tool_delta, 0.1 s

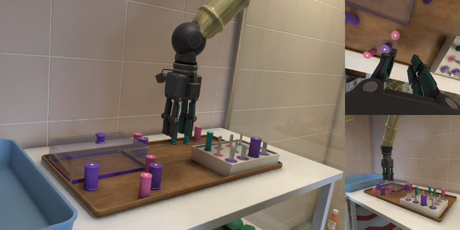R 38 215 827, 0 100 1, 78 -1 63, 39. Camera 372, 2 21 98, 99 -11 0

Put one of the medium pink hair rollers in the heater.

R483453503501500500500
